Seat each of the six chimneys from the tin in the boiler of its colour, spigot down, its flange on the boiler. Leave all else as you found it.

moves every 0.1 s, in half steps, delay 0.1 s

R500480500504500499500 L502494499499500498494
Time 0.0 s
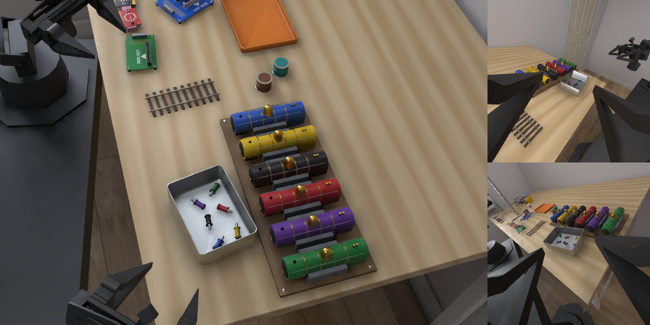C557 R484671316541537583589502455066 L454661407577521439436514424066

L511496493504502499500
L524502481513506501500
L541512460524512504500
R501480502505500497500 L557520433533518508500
L570530405537526515500
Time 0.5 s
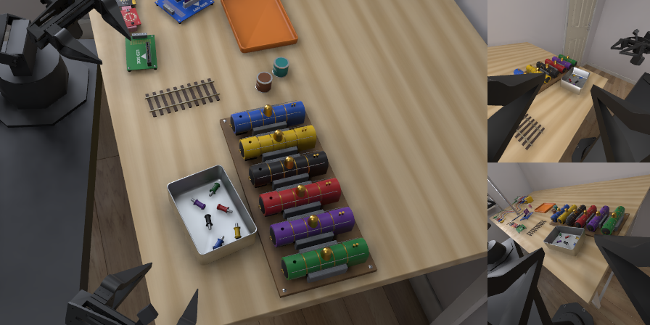C557 R484671316541537583589502455066 L457663404574527439434519428060

L584542385541532522500
R500480500 L590552377543536530500
L594556376547538531500
L595558382547540531500
L594558386545542532500
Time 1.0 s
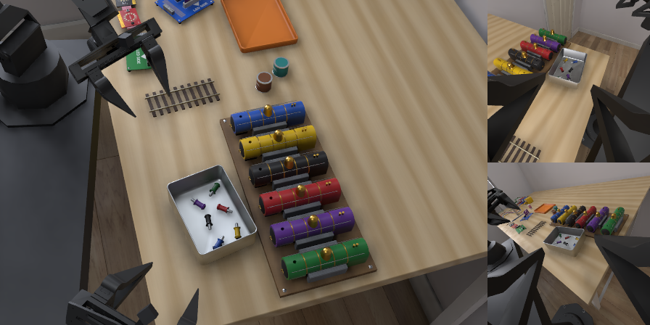C557 R484671316541537583589502455066 L473673383553557437416522450060

L593558391542540534500
L590556394538536535500
L580554403531530533500
L566552414524524527500
L550542437515516519500
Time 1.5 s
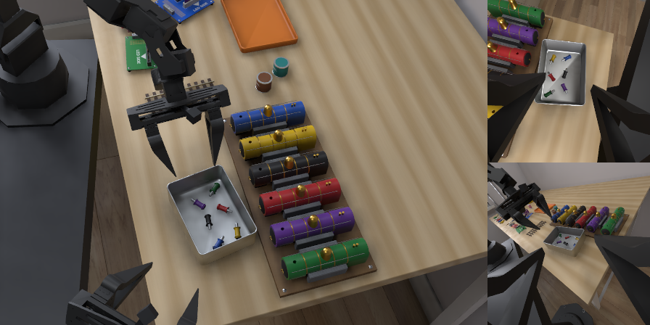C557 R484671316541537583589502455066 L491687362519583447403508478060

L531526461
hold
L508496490
L504490493498500499500
hold
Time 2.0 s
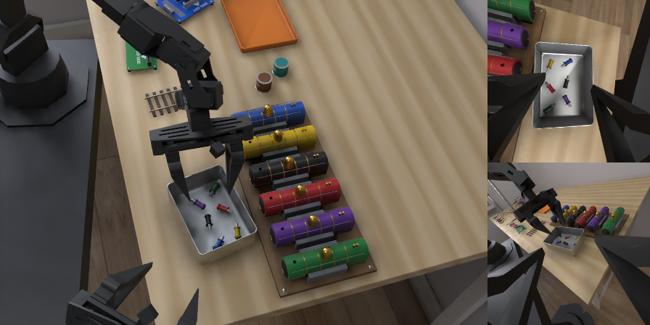C557 R484671316541537583589502455066 L494692358513586450402504482060

hold
L500502494498498499460
L498518494498494499460
L498536492496492499470
L496548493496490499500
L496556493
L496558493498494499500
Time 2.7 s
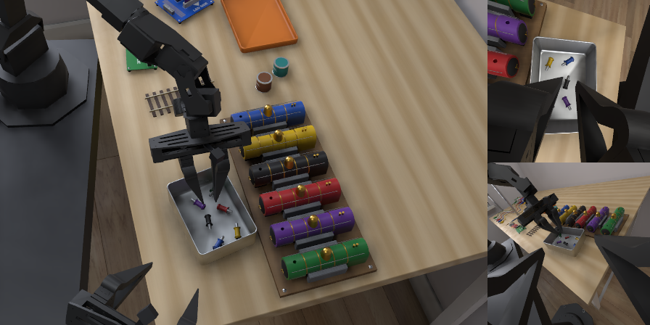C557 R484671316541537583589502455066 L494698357515585450403504478018

L498560494
L499558496
L499548496
L499534496
L499520496
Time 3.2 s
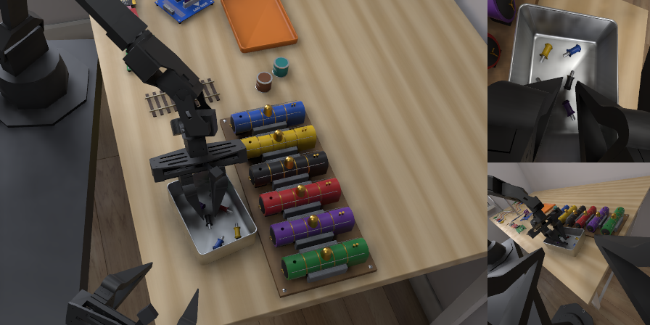C557 R484671316541537583589502455066 L494709357516585450403504476018

hold
hold
hold
hold
L498504499500500500482
hold
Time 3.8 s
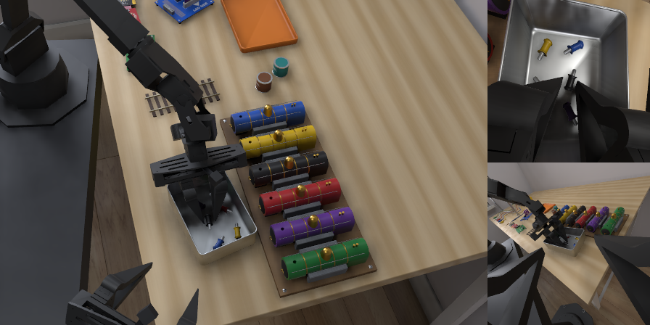C557 R484671316541537583589502455066 L494710356516585449403504476018

hold
hold
L499482498499502498500
L505444495497502495500
L507412494496502493500
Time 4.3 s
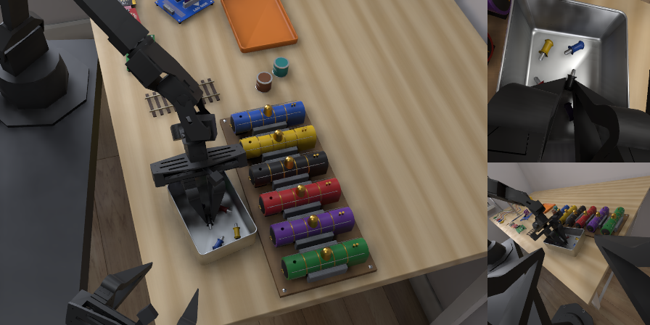C557 R484671316541537583589502455066 L494710356517585449403504476010

L507392494
L509382494
L505390495
L505406495
L505424495494500491500
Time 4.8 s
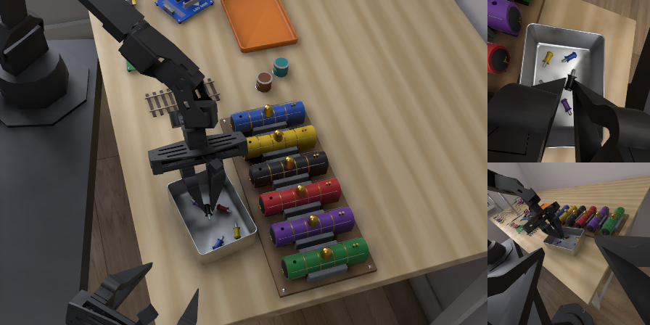C557 R484671316541537583589502455066 L494700357516585450403504476010

L505440495
hold
hold
hold
L508460500498504486500
L512462507504508476500
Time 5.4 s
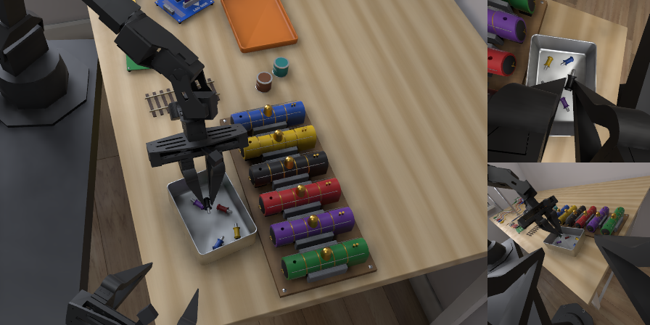C557 R484671316541537583589502455066 L494696357516585450403504476010

L520458511511514464500
L526454514518522452500
L532452519529532439500
L537450521539542430500
L537446523550554423500
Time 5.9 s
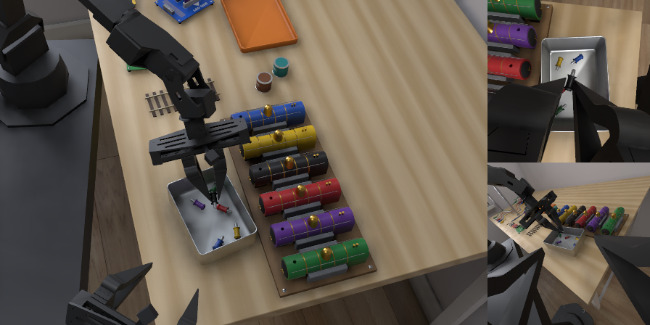C557 R484671316541537583589502455066 L497695359527586458404524488010

L537446523560562420500
L537448523571568424500
L537454521580570427500
L537468523589568435500
L540480525592562443500
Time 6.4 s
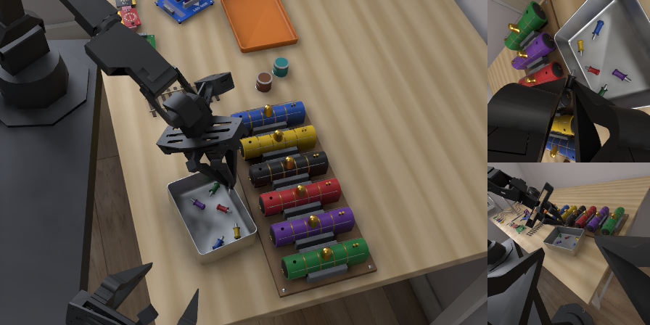C557 R484671316541537583589502455066 L504692365554582478430557543010

L540478525593552451500
L541474522590540456500
L539468523583530460500
L539464521573522462500
L534470520562514469500
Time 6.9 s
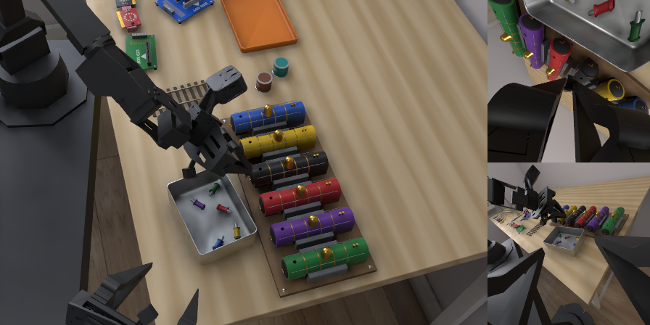C557 R484671316541537583589502455066 L512689370575567502469531590010

L529480517549508475500
L522496513535504483500
L513508509520502489500
L507510502
L502506499501502498500
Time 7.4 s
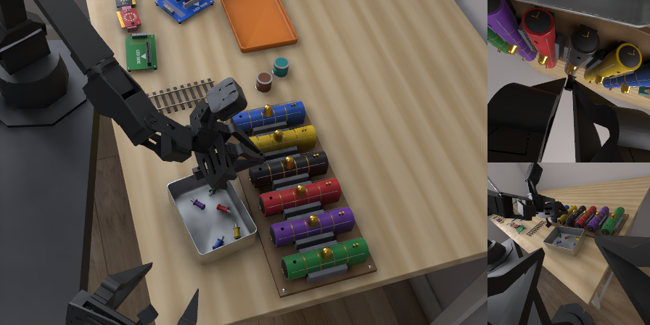C557 R484671316541537583589502455066 L516689374584552517478504597010

R501480502
hold
hold
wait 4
L499500498
L499504498
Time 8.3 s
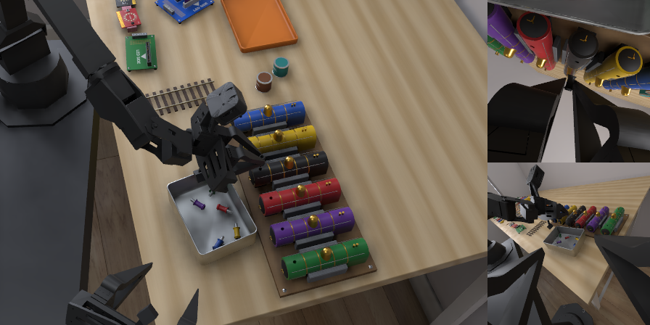C557 R484671316541537583589502455066 L516690374584552517478504598010

L502510501500500500500
L503512503
L503514503
L503514503
L502516501
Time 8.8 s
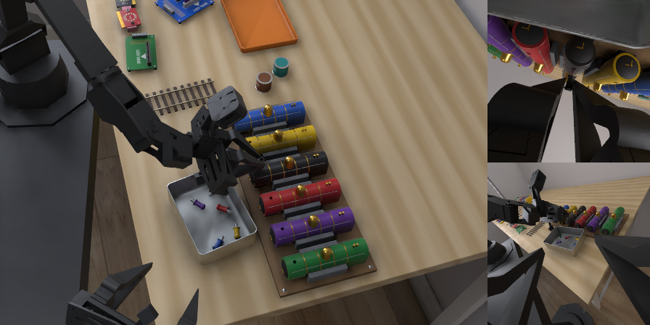C557 R484671316541537583589502455066 L516693375583552517478503597010

L502516501
L502512501
hold
hold
hold
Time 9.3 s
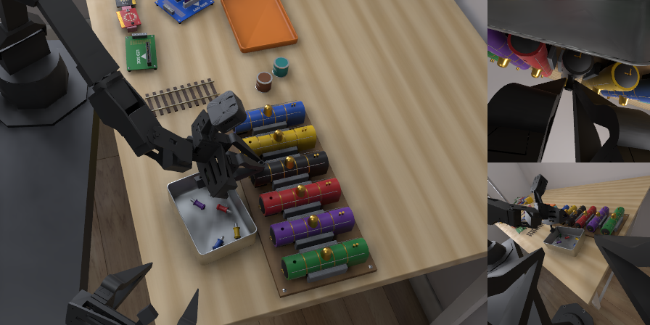C557 R484671316541537583589502455066 L517695375584552517478503597010

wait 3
L502492499498502499500
L502482499497502497516
L502480499
hold
L502478499
L502472499497500497496
L501448498499504496500
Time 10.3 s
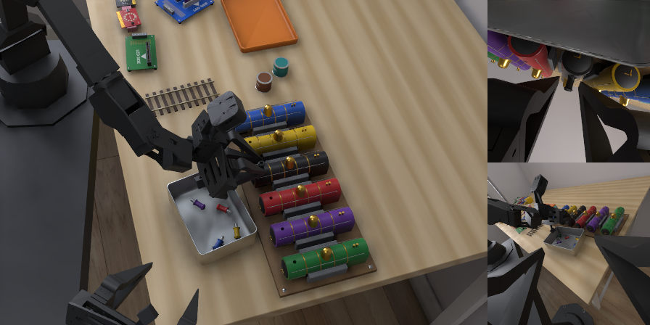C557 R484671316541537583589502455066 L517695374584552517479503598026

L501420496506508498500
L498404492521520501500
L495402487537534507500
L490422484557550514500
L487442481571564519500
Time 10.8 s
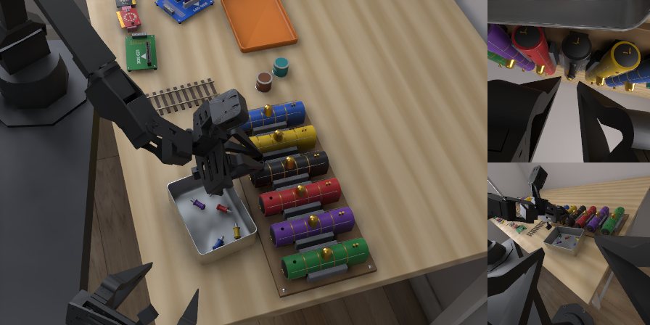C557 R484671316541537583589502455066 L516689374582554516492484598022

L486456477578572521500
L486462477578576521500
L484462477577578519500
L484460477575578518500
L486458479572580516500
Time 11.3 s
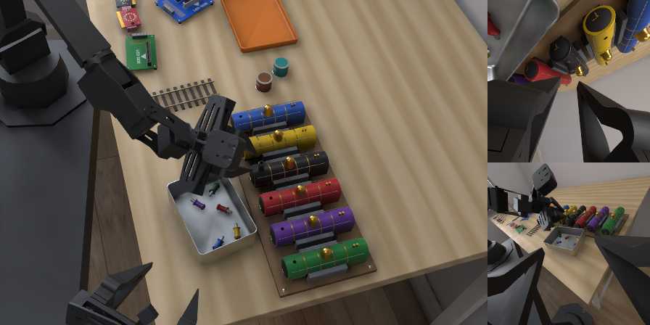C557 R484671316541537583589502455066 L513689372577562511540439568022

L486458479570582515500
L486460479568584513500
L487460481567584511500
L489460480565586510500
L489460480564588508500
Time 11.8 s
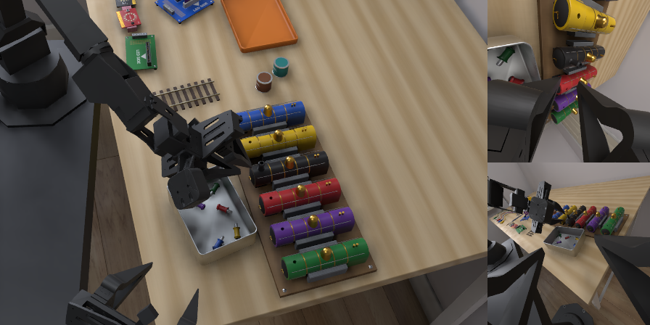C557 R484671316541537583589502455066 L509690369571570505571429494022

L489458480562590507500
L489458480559590505500
L487458481559592505500
L487458481557594504500
L487460483556594502500
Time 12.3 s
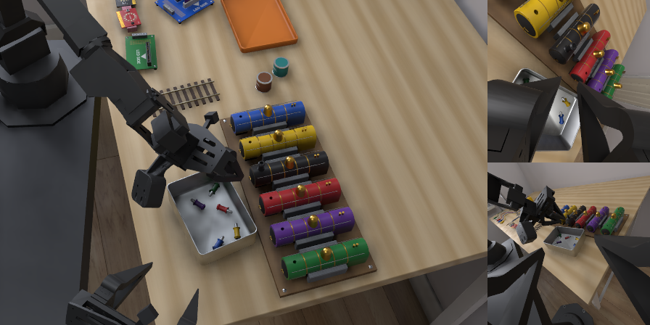C557 R484671316541537583589502455066 L505692365562578498543463418022

L488462485554596500500
L488466485552596501500
L488476487550594501500
L487500489544584503500
L488524493536570503500
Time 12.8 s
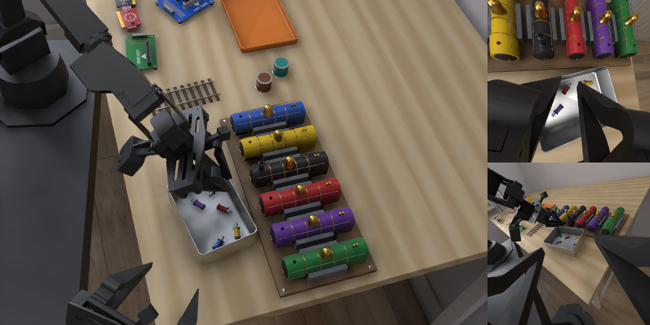C557 R484671316541537583589502455066 L501693363554584492485501401022

L492526494523544502500
L497522497
hold
L501500498
hold
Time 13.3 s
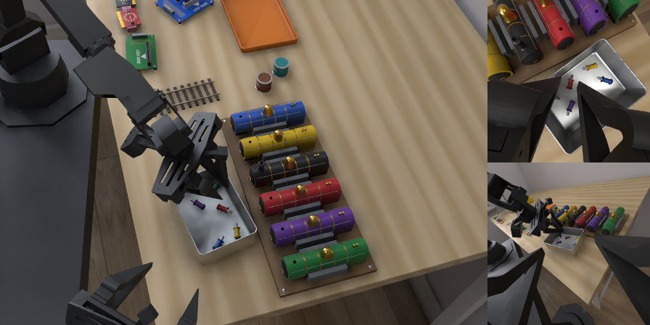C557 R484671316541537583589502455066 L500697362550586491455517412022

hold
hold
L501508496
L498522494
L496540493497500497500
L496552493
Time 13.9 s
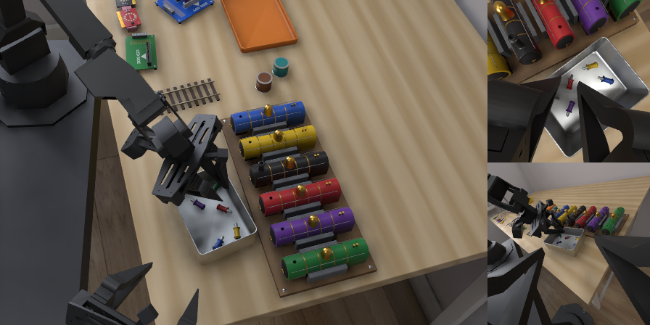C557 R484671316541537583589502455066 L500699362550586491455517412022

L496552493497502497500
L498546492
L498534494
L499524496
hold
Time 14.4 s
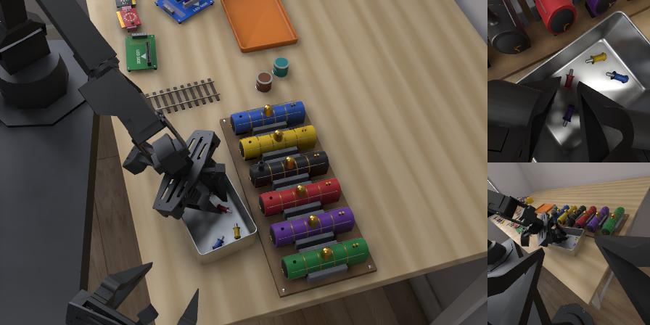C557 R484671316541537583589502455066 L499708361551586490456516412022

L499508498
hold
hold
L498506499501502502478
hold
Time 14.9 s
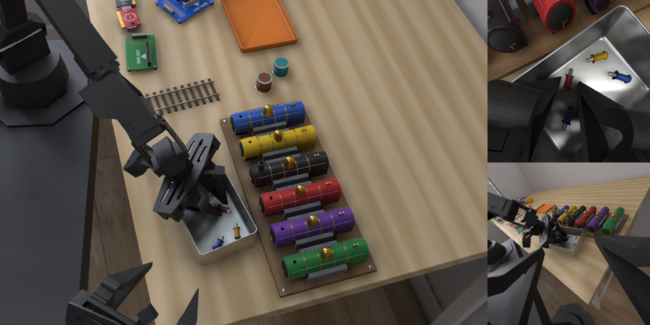C557 R484671316541537583589502455066 L499709361551585489455516412022

hold
hold
L501482498498498499500
L505442497495498497500
L505412495493498496500
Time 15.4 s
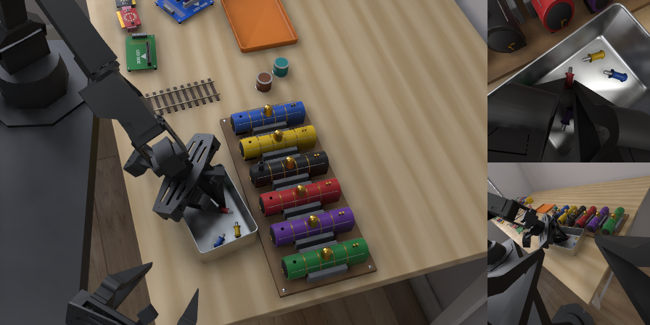C557 R484671316541537583589502455066 L499709361551586490455516412010

L507390494
L507380494
L507388496492500492500
L505406497
L507424496
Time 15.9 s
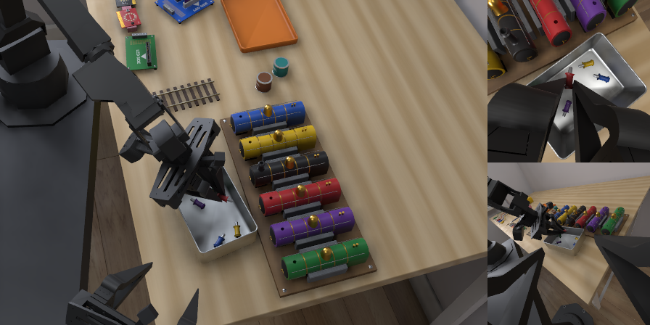C557 R484671316541537583589502455066 L499698361550586490455516412010

hold
hold
hold
hold
L507474496493488496500
L509488496489472499500
